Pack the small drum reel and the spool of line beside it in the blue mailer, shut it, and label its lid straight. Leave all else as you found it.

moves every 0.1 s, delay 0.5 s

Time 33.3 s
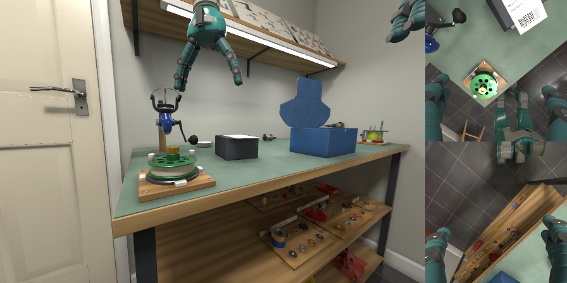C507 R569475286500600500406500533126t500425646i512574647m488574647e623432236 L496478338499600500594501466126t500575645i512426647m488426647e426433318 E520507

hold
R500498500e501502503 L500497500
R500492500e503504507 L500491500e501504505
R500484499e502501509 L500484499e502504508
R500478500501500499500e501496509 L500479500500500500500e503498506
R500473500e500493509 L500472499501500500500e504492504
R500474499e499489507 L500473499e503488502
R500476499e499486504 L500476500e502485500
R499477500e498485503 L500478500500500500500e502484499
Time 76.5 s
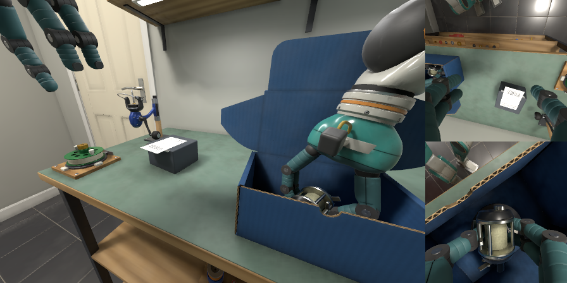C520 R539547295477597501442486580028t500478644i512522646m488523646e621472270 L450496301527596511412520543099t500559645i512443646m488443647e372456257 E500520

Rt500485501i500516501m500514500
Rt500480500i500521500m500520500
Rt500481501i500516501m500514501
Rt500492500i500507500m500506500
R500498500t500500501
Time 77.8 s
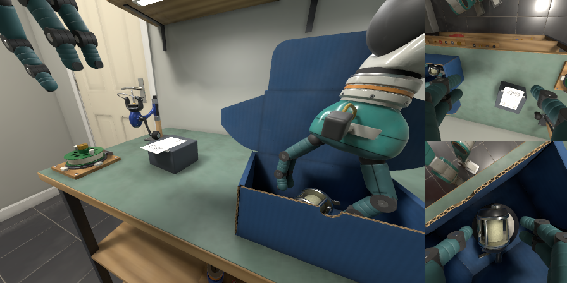C520 R539540295478597501442486580067t500457646i512542646m488541646e621468269 L450496301527596511412520543099t500559645i512443646m488443647e372456256 E500520

R501484499
hold
hold
hold
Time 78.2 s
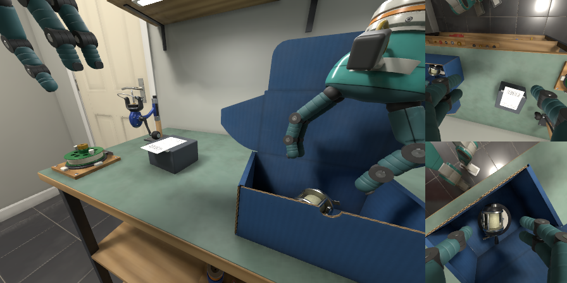C520 R540523294478597501442486580067t500457646i512542646m488541646e623459266 L450496301527596511412520543099t500559645i512443646m488443647e372456256 E500520

L500500500
B497501496
B489502484
B477505468
B465508454
B456510443
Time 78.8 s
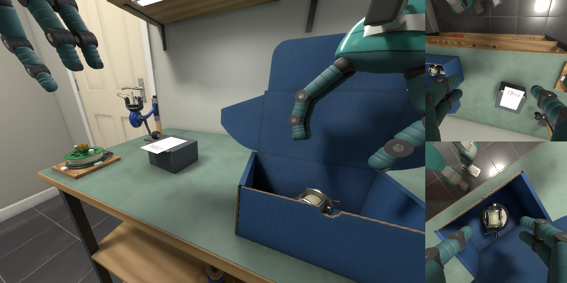C520 R540518294478597501442486580067t500457646i512542646m488541646e623458266 L450496301527596511412520543099t500559645i512443646m488443647e372456256 E500520

B452511435
B451512433
B453512436
B458510443
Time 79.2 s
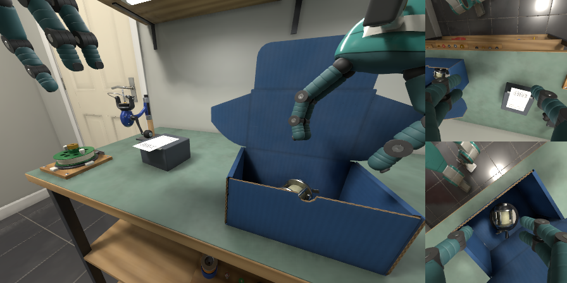C520 R540519294478597500442486580067t500457646i512542646m488541646e623458265 L450496302527596511412520543099t500559645i512443646m488443647e371456256 E500520

B467508454
B477505468
B489502485
hold
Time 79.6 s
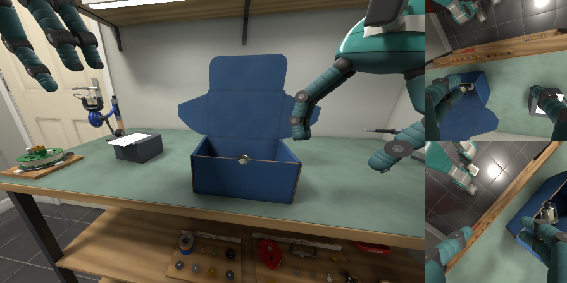C520 R540519294477597501442486580067t500457646i512542646m488541646e623458266 L450496301527596511412520543099t500559645i512443646m488443647e371456257 E500520

hold
hold
hold
R500499499
